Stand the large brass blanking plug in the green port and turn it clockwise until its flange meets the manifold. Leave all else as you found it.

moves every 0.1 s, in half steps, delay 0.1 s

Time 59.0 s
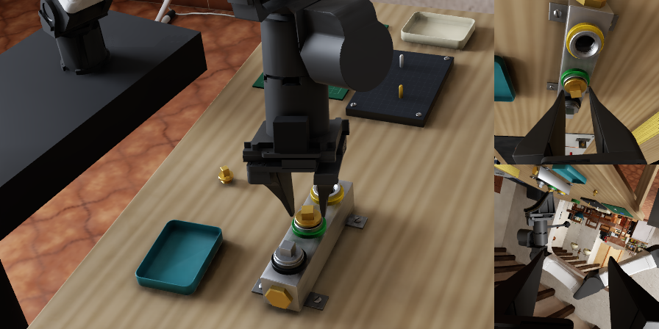C538 R398609390590523536458525587075 L500637401498593463599497486032

L502500499498500501500
L499492496496484498500
L494484492493464497500
L495480496494436499500
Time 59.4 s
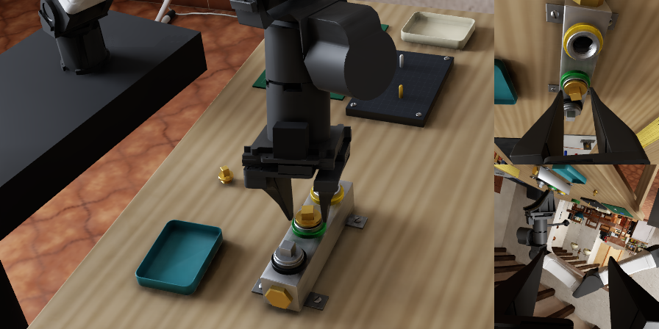C538 R398609390590523536458525587075 L500637401497593463599497486032

L495476496493416500500
L498476494491398501500
L501482494491390501500
L505494497494386502500
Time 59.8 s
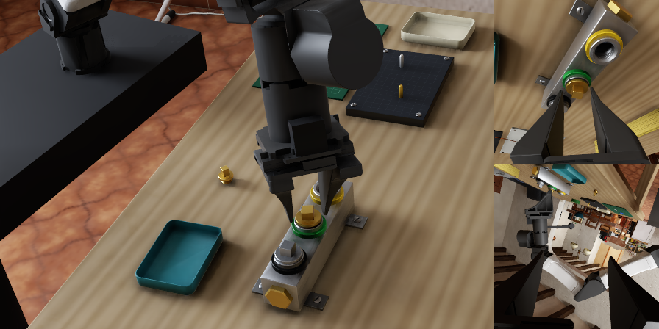C538 R398609390590523536458525587075 L499636401513592464595498530032

L504504499495386503495
L504508499495388503500
L503510500497394502494
L504508499498412501500
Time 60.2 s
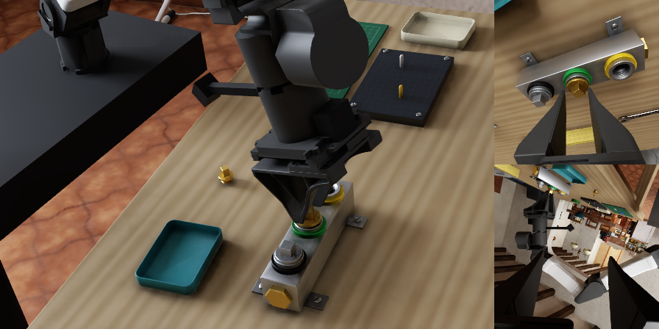C538 R398609390590523536458525587075 L500636401529592475562502578027

L503508498498430501500
L502508499500458500500
hold
L499506498
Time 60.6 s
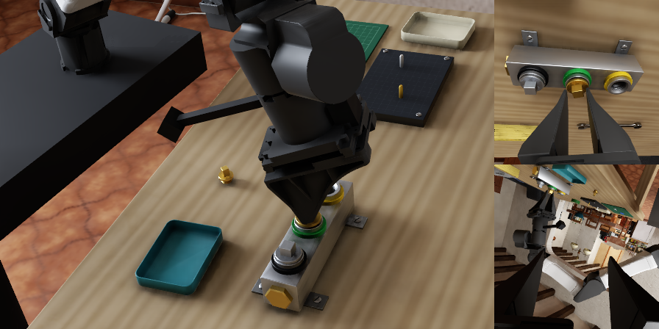C538 R398609390590523536458525587075 L501636401538592490515504599022

hold
L499506498503498500478
hold
hold
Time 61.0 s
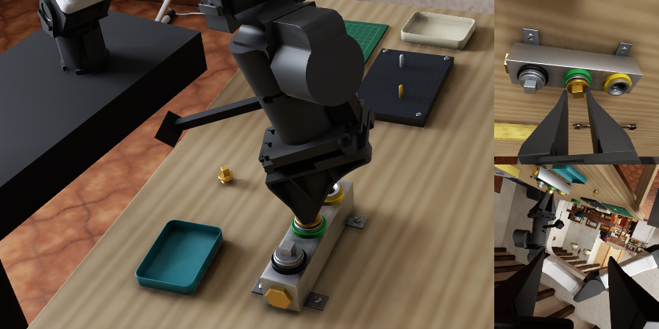C538 R398609390590523536458525587075 L501636401538592491512504599015

L499504496500500500500
L499504496500504500500
L505502497499518498500
L508502497498538497500
L507500495498564497500
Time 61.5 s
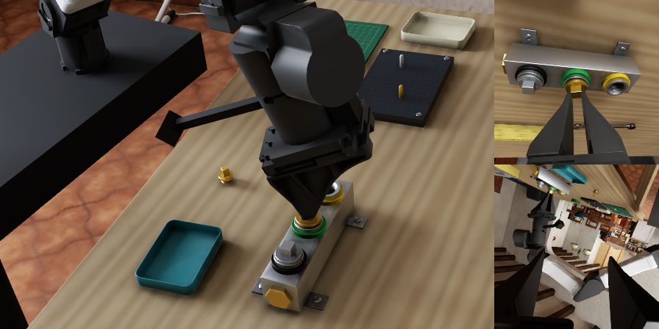C538 R398609390590523536458525587075 L501636402538592491514504599011

L504502495499586496500
L504502495501602494500
L504504495501612494500
L502512496502614496500
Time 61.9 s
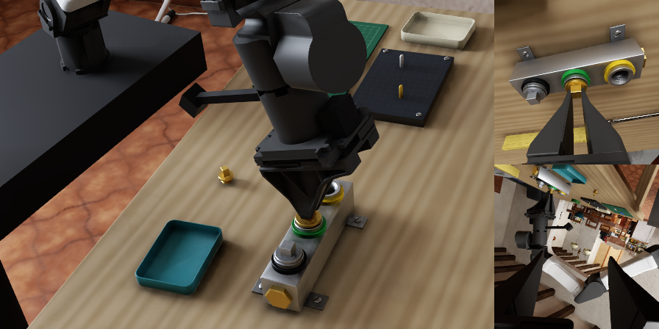C538 R398609390590524536458525587075 L501636401532592477556502583011

L500518497505616497500
L500518497505614497500
L502516496506606498500
L502512496504590499500
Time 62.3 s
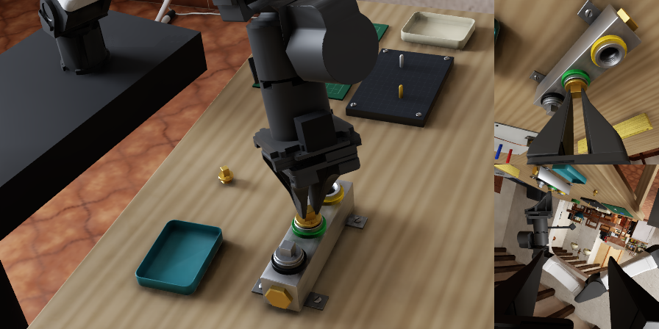C538 R398609390590523536458525587075 L500636401516592465593499538011

L502508496503570500521
L504506495500542500500
hold
hold
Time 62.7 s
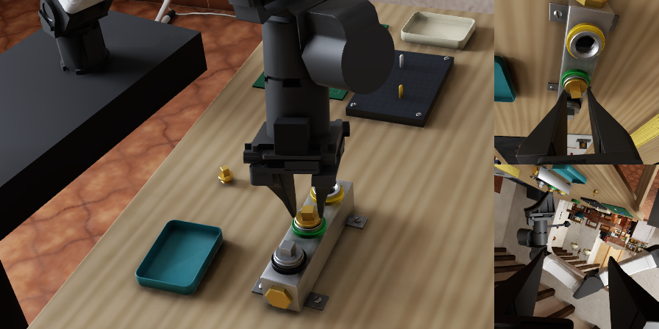C538 R398609390590523536458525587075 L500637401498593464599497486032

L502506499501500502500
L499498496498484501500
L497492495497464500500
L500490497494436499500
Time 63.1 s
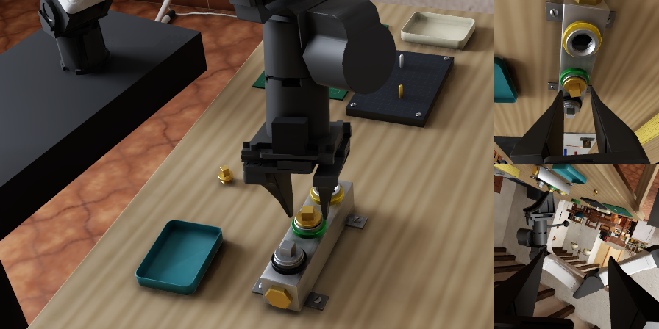C538 R398609390590523536458525587075 L500636401497593463599497486032

L498486501493414500500
L499482498491400501500
L501480494491390501500
L501490494494386502500
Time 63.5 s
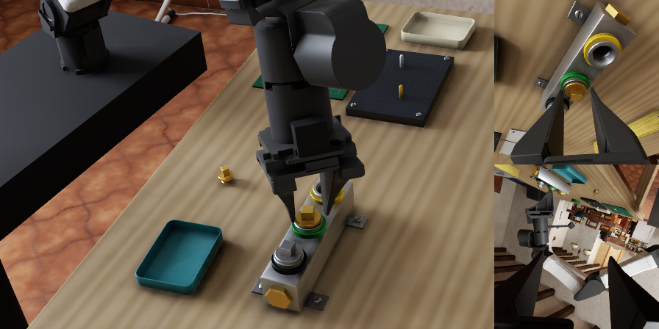C538 R398609390590523536458525587075 L500637401513593464595498530032

L502500499495384503495
L503502500494388502500
L503504500496394501495
L503504500496410501500
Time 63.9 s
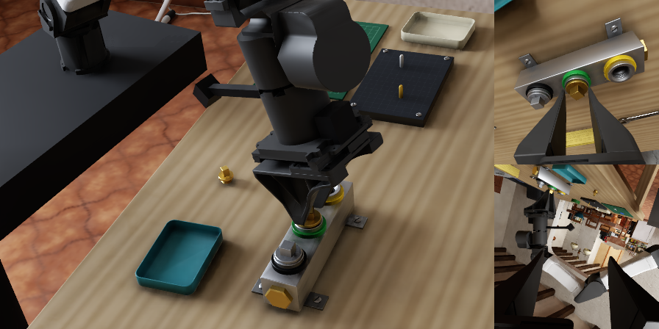C538 R398609390590523536458525587075 L500637401531592477556502583027

L503506498498432501478
L502508499500460500500
L500508500503480500500
hold
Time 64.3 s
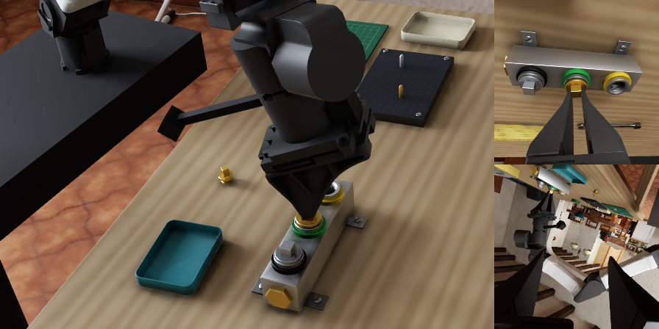C538 R398609390590523536458525587075 L501636401538592490515505599011

L500508500503500500500
L504504499502516499500
L509502499500536497500
L508502497499564496500
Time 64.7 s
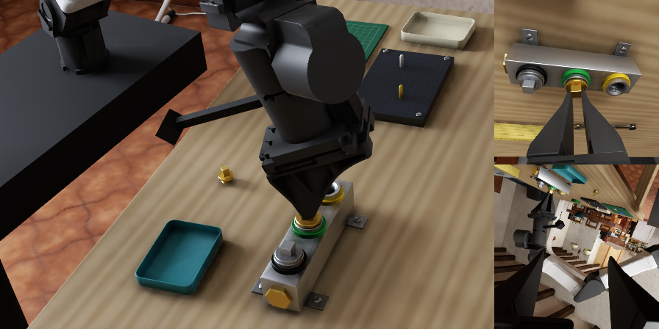C538 R398609390590523536458525587075 L501636402538592490514505599011

L507504495499586496500
L504504495501602494500
L504506495503610493500
L502512496504614495500
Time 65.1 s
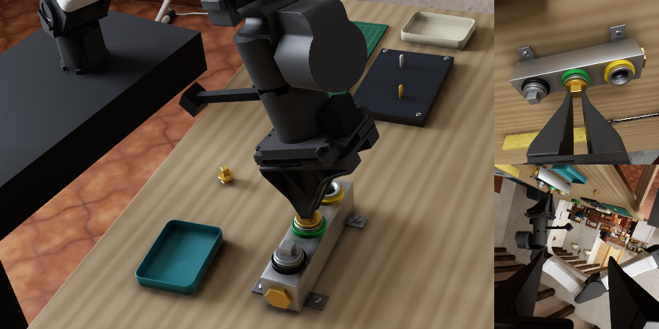C538 R398609390590523536458525587075 L501636401532592477556502583011

L499520496505614497500
L499520496504612499500
L501520494504608499500
L502514496504590499500
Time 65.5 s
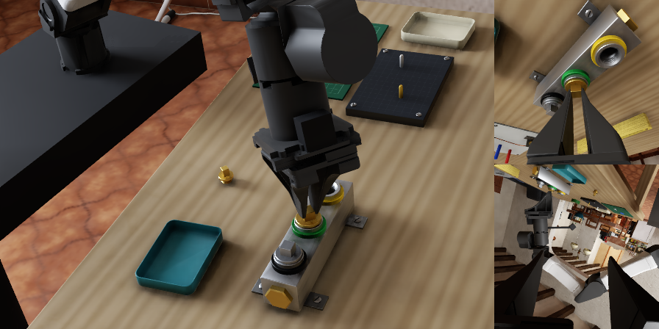C538 R398609390590523536458525587075 L500636401516592465592498539011

L502510496502570499521
L502508496500542500500
hold
L503506498
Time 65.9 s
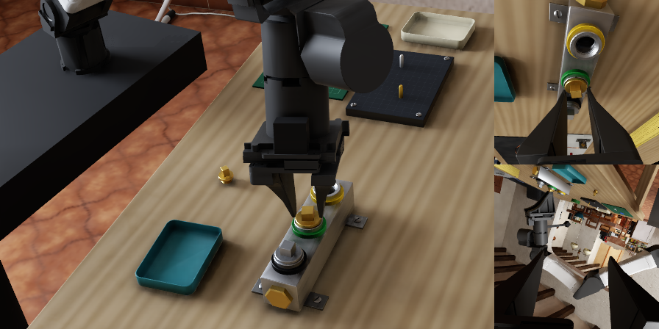C538 R398609390590523536458525587075 L500637401498593463599497486032

L503504498501500502500
L501496494498484501500
L498486494496464501500
L501484494494436499500
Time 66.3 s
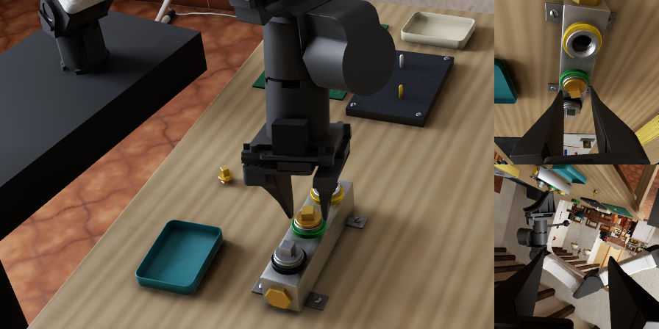C538 R398609390590523536458525587075 L500637401497593463599497486032

L500484500493414500500
L499482498493400500500
L499482496491390501500
L501492494492386503500
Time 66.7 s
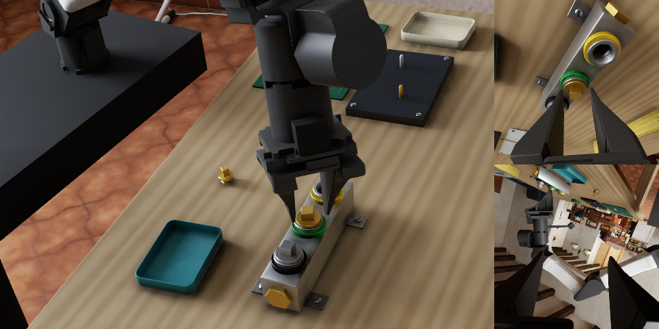C538 R398609390590523536458525587075 L500636401513593464595498530032

L500502497495384503495
L502506499497386502500
L502506499497394502495
L504508499496412501500
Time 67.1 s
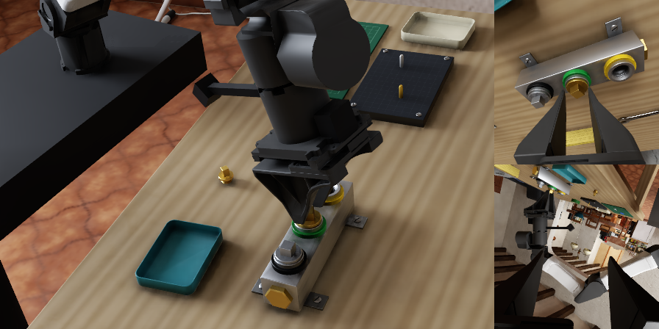C538 R398609390590523536458525587075 L500636401529592475562502578027

L504510499497432500500
L503510500500458500500
hold
hold
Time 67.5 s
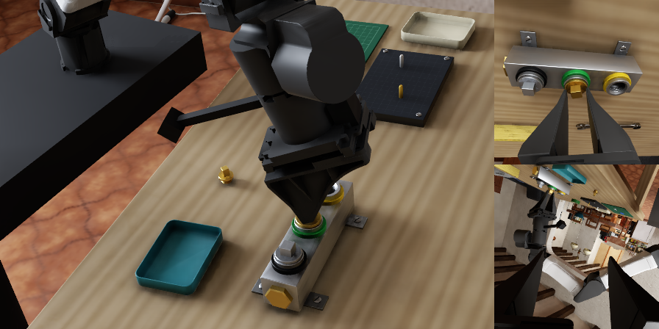C538 R398609390590523536458525587075 L501637401538592489517504598022

hold
L499504498503500500478
hold
hold
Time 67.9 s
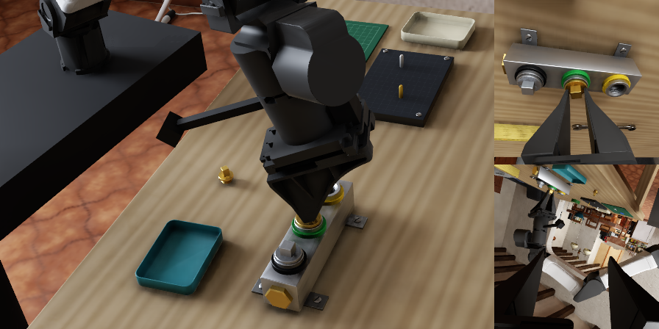C538 R398609390590523536458525587075 L501637401538592491512505599011

hold
L502502499502506499500
L509500499499518498500
L510498497498538497500
